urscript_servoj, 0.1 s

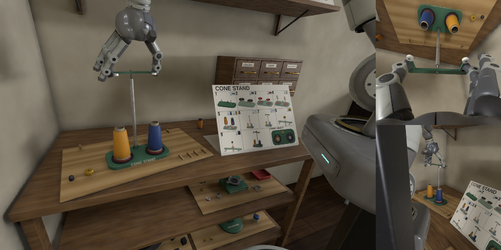R joints 35 25 42 95 -55 65 -47, 680 -81 1106, 28 -22 -93, 62 78 0, 124, tips 0 -76 176, 30 100 175, 0 71 179, -30 100 175. Torso joints 755. Base. Camera 347 447 1170, 24 -89 -38, -96 -28 5
servoj([0.6038, 0.4300, 0.7368, 1.6547, -0.9591, 1.1268, -0.8269])
rq_move(48)
set_thumb([0.000, -0.076, 0.176])
set_index([0.030, 0.100, 0.175])
set_middle([0.000, 0.071, 0.179])
set_ring([-0.030, 0.100, 0.175])
set_torso([0.755])
set_base([0.000, 0.000, 0.0000])

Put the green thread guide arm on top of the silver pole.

servoj([0.5976, 0.4405, 0.7282, 1.6719, -0.9669, 1.0979, -0.7985])
rq_move(73)
set_thumb([0.000, -0.056, 0.178])
set_middle([0.000, 0.041, 0.179])
set_base([0.000, 0.000, -0.0001])
